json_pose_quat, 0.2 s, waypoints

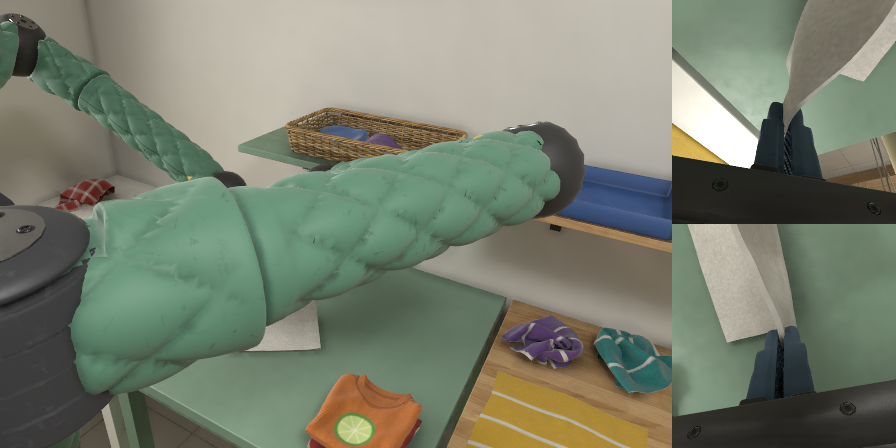R 764 -32 947, -9 15 -98, 82 57 1, 3. L 643 145 936, -12 21 -97, -74 -67 -5, 3. Base. Camera -31 -546 1558, 77 43 -46, 50 -87 3
{"right": {"position": [0.764, -0.032, 0.947], "rotation": [0.075, -0.463, -0.882, -0.045], "gripper": 0.003}, "left": {"position": [0.643, 0.145, 0.936], "rotation": [0.072, -0.909, 0.398, 0.099], "gripper": 0.003}, "base": [0.000, 0.000, 0.000]}

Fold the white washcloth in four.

{"right": {"position": [0.774, -0.024, 0.936], "rotation": [0.071, -0.462, -0.883, -0.050], "gripper": 0.000}, "left": {"position": [0.654, 0.153, 0.925], "rotation": [0.080, -0.908, 0.401, 0.093], "gripper": 0.000}}
